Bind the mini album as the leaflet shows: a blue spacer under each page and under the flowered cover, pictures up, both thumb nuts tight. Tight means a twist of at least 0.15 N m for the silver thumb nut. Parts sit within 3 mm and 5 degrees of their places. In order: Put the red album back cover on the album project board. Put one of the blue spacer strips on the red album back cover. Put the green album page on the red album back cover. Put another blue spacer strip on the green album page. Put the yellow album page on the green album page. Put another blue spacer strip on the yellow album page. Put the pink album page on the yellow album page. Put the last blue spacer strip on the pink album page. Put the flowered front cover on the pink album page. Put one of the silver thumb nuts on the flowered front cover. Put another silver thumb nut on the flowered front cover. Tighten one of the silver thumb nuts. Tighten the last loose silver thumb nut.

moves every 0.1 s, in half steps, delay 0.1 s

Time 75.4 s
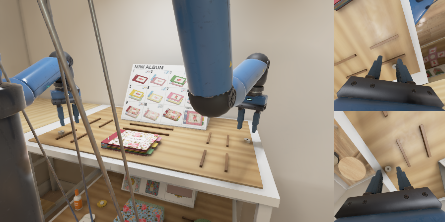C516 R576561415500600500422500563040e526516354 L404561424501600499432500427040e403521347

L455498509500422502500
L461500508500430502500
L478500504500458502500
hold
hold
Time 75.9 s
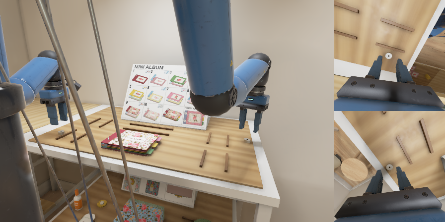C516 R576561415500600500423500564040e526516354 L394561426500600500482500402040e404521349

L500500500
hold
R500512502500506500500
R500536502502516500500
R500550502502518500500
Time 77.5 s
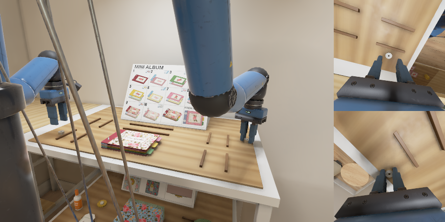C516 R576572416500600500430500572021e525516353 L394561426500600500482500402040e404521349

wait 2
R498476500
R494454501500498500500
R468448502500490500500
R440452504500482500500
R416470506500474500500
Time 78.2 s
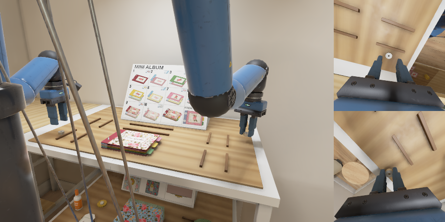C516 R571563416500600501427500568021e522517352 L395561426500600500482500402040e404521349

R402490509498470500500
R398500508498470502500
R398502508500468502500
R398502508500468502500
R398502508500470500500
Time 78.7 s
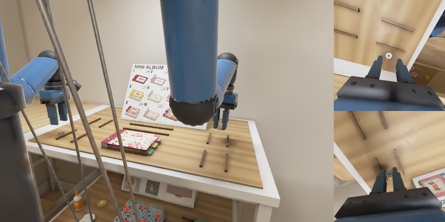C516 R544561418501600500410500545021e512520346 L394561426500600500482500402040e404521349

R398500508500470500500
R398500510500468502500
R398502510500468502500
R400502509500470502500
R400500509500470502500
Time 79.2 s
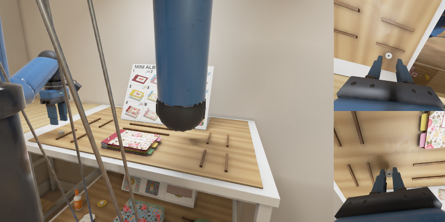C516 R516561420501600500401501517021e507521343 L394561426500600500482500402040e404521349

R398500508500470502500
R396500510500468500500
R398500510500468500500
R398500510500470502500
R398500510498470502500
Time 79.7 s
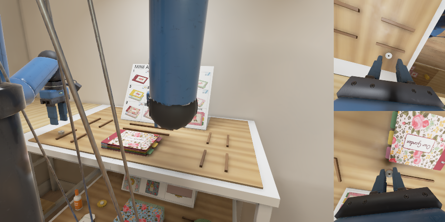C516 R488561422501600500401501487021e502520346 L394561426500600500482500402040e404521349

R398500510498468502500
R398500510500468502500
R400500509500470502500
R408500508500472500500
R428500506500478500500
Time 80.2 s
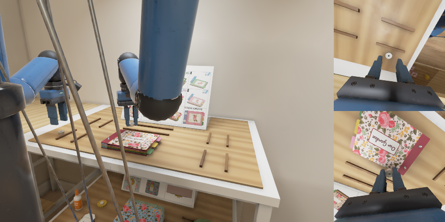C516 R461562425500600500409500459021e493517354 L394561426500600500482500402040e404521349

R450498506500486502500
R474498503
R494500501500498502500
hold
hold
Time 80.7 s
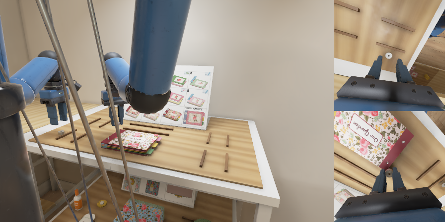C516 R452562425500600500413500451021e491516357 L394561426500600500482500402040e404521349

R506500489
R512504479
R512510479
R509512484
R504510491
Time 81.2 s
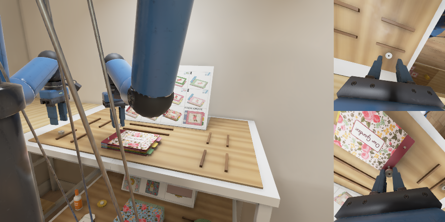C516 R454563422500600500413500451021e492518353 L394561426500600500482500402040e404521349

R502508498
R500508500500500498500
R500508500
R500506500
R500506500
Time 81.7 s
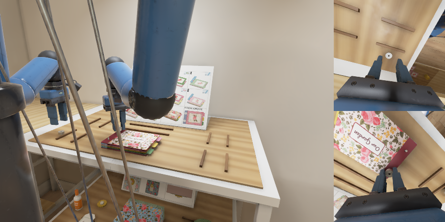C516 R454566421501600500413500451021e493518352 L394561426500600500482500402040e404521349

hold
hold
hold
L500524502500512500500
L500548502500522500500
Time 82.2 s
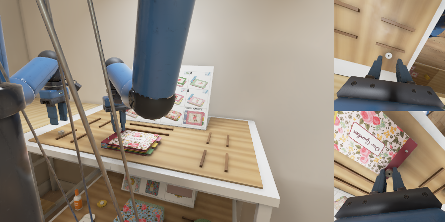C516 R454566421500600500413500451021e493518352 L394563426500600500478500402040e404521348

L500552502502518500500
L500544502502508500500
L500526500
L500508500
hold
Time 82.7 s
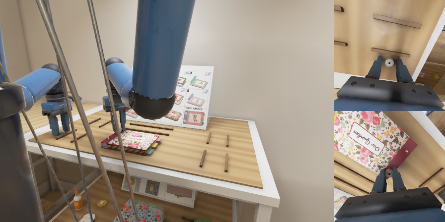C516 R454566421500600500413500451021e493518352 L395573426500600500470501405040e404521347

R500502500500500500519 L500500500500500500477
hold
hold
hold
hold
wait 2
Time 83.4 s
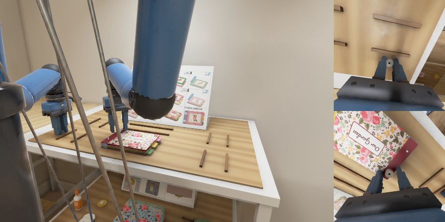C516 R454567421500600500413500451040e493518352 L394573426500600500470500405021e404521347

hold
R507482495502494502520 L500476500
R517468491507484505500 L506454497
R537472479512468510500 L528446486500488500500
R554484465517454513500 L554452473500476500500
R565494455517448515500 L574470463500468500500
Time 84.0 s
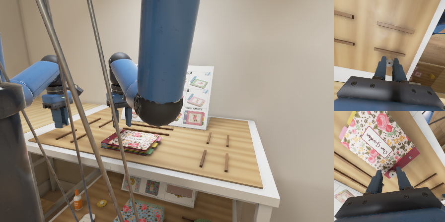C516 R460561418494600506423500436045e497520347 L399564424500600501476501403021e404521346

R566498453516446517500 L585490457500462500500
R565500455514448520500 L589500456500460498500
R559504458512450520500 L589502456500460498500
R545518467509460517500 L589502456500460498500
R528530478506474511500 L589502456500460498500
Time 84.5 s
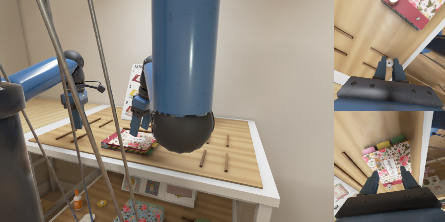C516 R478562405470595512464500407060e507521321 L425561412499600501515501401021e393519340

R512530489501486504500 L588502459500460498500
R504522497 L582502462500462498500
R500512502 L565502469497470496500
L547502479498478498500
L524502489
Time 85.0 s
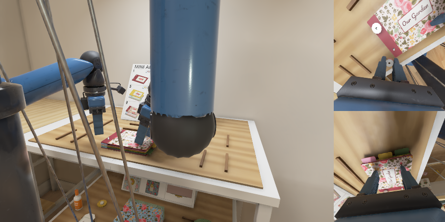C516 R480567404468594510470500404060e507521319 L444562402499600500544501410021e389520347

L507500497
L502500500500500498500
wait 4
L500498502
hold
L500500502
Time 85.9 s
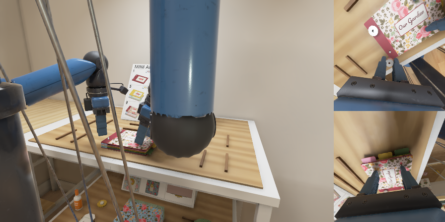C516 R480567404468594510470500404060e507521319 L445561402500600500545500411021e389520347

hold
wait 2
L512502508500496500500
L521504512500490500500
L521510512500490500500
L514514509500494500500
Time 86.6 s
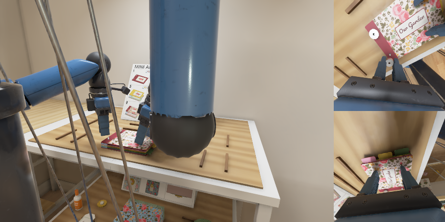C516 R480567404468594510470500404060e507521319 L447562403500600500549500413021e391520349

L507512505
L502508502
L500506500
L500506500
L500508500
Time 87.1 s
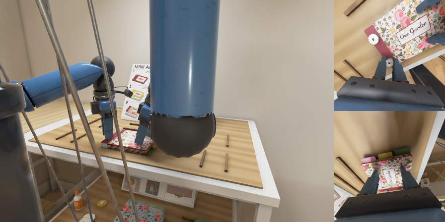C516 R480567404468594510470500404060e507521319 L449565405500600500551500414021e392521350

L500508502
hold
hold
R502502500500500500500 L500502502500550500500
L500502502500598500500
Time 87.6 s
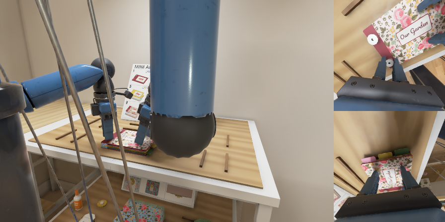C516 R480567404468594510470500404060e507521319 L449566405500600500547500411021e392521350

L500502502500616500500
L500502502500618500500
L500502502500618500500
L500502502500620500500
L500502502500620500500
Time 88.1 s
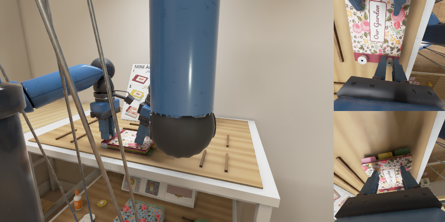C516 R480567404467594510470500404060e507521319 L449566405500600500443500418021e392521350

L500502502500618500500
L500502502500618500500
L500502502502620500500
L500502502502620500500
R500504500 L500502502500618502500
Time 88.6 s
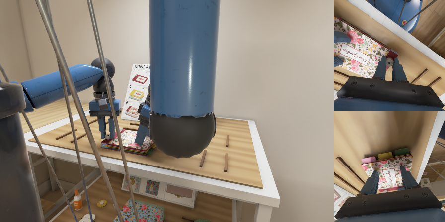C516 R480567404467594510470500404060e507521319 L449566405500600500400500504021e392521350

L500502502500618502500
L500502502500620500500
L500502502500620500500
L500502502500620500500
L500502502500618500500
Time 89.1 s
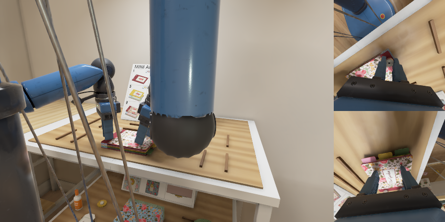C516 R480567404467594510470500404060e507521319 L449566405500600500471500596021e392521350

L500502500500618500500
L500502500500620500500
L500502500500620500500
L500502500500618500500
L500502500500618500500
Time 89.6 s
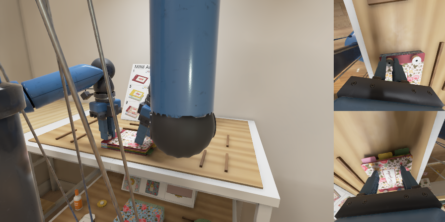C516 R480567404467594510470500404060e507521319 L449566405500600500565500576021e392521350

L500502500500620500500
L500502500500620500500
L500502500500620500500
L500502500500610500511
L500502500500570500500
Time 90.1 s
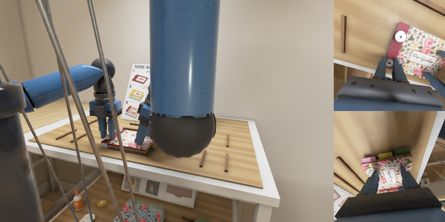C516 R480567404467594510470500404060e507521319 L449567405500600500594500465021e392521350

hold
hold
hold
hold
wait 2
L500500502500452500500
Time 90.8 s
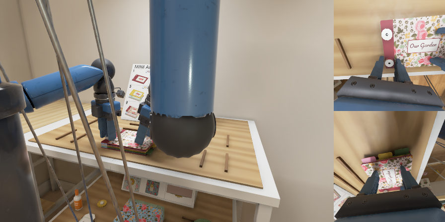C516 R480567404467594510470500404060e507521319 L449567405500600500585500447032e392521350

L500500502500402500500
L500498500500384500500
L500498500500382500500
L500500500500382500500
L500500500500382500500
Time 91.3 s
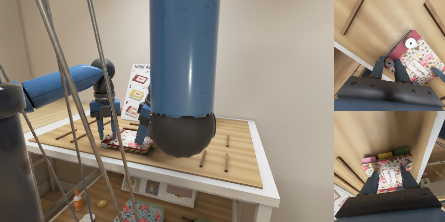C516 R480567404467594510470500404060e507521319 L449567405500600500594500535032e392521350

L500500500500382500500
L500500500500382500500
L500500502500382500500
L500500502500382500500
L500500500500382500500
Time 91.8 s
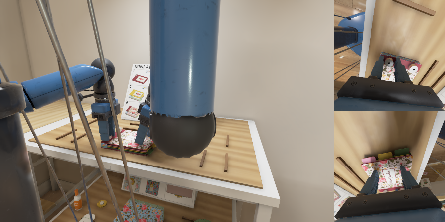C516 R480567404467594510471500404060e507521319 L449567405500600500498500600032e392521350

L500500500500382500500
L500500500500384500500
L502500500500384500500
L502500500500382500500
L500500502500382498500
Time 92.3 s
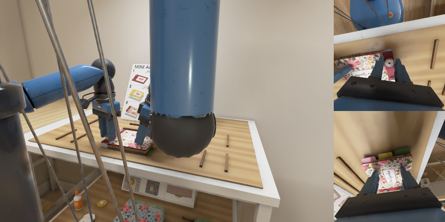C516 R480567404467594510471500404060e507521319 L449567405500600500409499542032e392521350

L500500502500382498500
L500500500500382500500
L500500500500382500500
L500500500500382500500
L500500500500382500500
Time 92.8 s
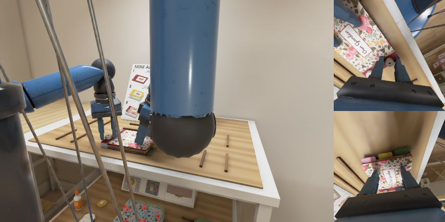C516 R480567404467594510471500404060e507521319 L449567405500600500423500437032e392521350

L500500500500384500500
L500498500500384500500
L500498500500382500500
L500500502502382500500
L500500502502390500485
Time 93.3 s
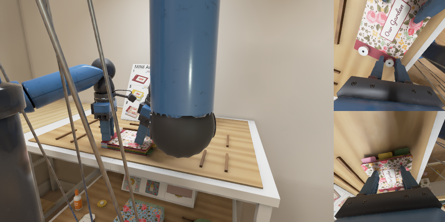C516 R480567404467594510471500404060e507521319 L449567405500600500523500403032e392521350

L500500500500432500500
L500500500500476500500
hold
L500500500
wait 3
L500500500500550500500
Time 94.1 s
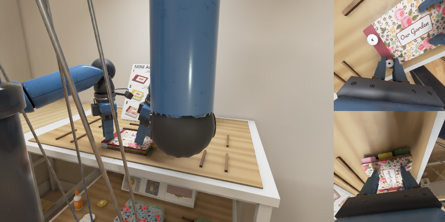C516 R480567404467594510471500404060e507521319 L449567405500600500551501414022e392521350

L500500500500600500500
L500500500500616500500
L500500500500616500500
L500500500500618500500
L500500500500618500500
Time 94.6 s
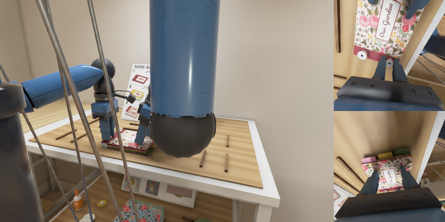C516 R480567404467594510471500404060e507521319 L449567405500600500462500407022e392521350

L500500500500618500500
L500500502500618500500
L500500502500618502500
L500500502500618502500
L500500502500618500500
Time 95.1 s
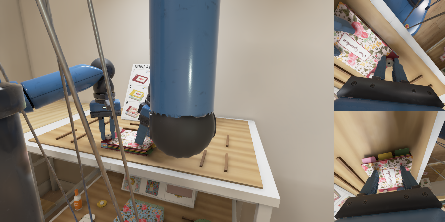C516 R480567404467594510470500404060e507521319 L449567405500600500402500483022e392521350

L500500502500616500500
L500500502500618500500
L502500500500618500500
L502500500500618500500
L502500500500618500500
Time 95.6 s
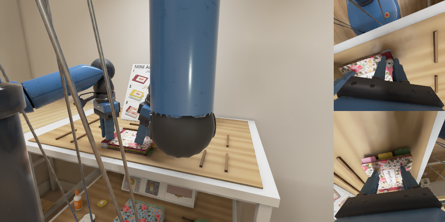C516 R480567404468594510470500404060e507521319 L449567405500600500441500581022e392521350

L502500500500618500500
L502500500500618500500
L502500500500618500500
L502500500500618500500
L502500500500618500500
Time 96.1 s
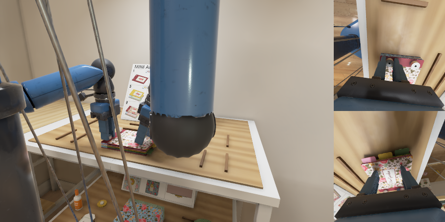C516 R480567404468594510471500404060e507521319 L449567405500600500557500582022e392521350

L502500500500618500500
L502500500500618500500
L502500500500618500500
L500500500500618500500
L500500500500610500510
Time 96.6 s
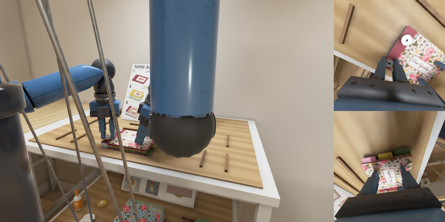C516 R480567404468594510471500404060e507521319 L449567405500600500599500485022e392521350

L500500500500568500500
hold
hold
hold
L500500500500500500500
hold
